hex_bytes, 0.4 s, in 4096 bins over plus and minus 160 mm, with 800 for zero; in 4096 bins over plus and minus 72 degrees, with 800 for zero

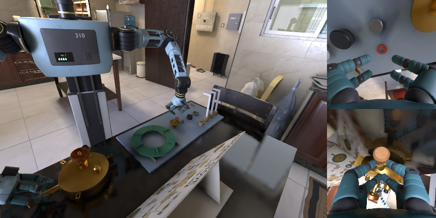R -350 484 282, 69 63 36, -66 34 67, 14, tips 18 -16 130, 19 15 130, -19 5 131, -19 -5 131. L 107 502 805, -7 99 13, -91 -1 -42, 36, tips 19 26 110, 19 -26 111, -19 -27 111, -19 26 111. Base. Camera 1302, 3 51 86, 100 -5 0

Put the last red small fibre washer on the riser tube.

800800800800800800FFF8008008008008008008008008008008008007FF7FF81A800800800B1C7FF8027FB8008047FD8008037FB80080B80A800800800
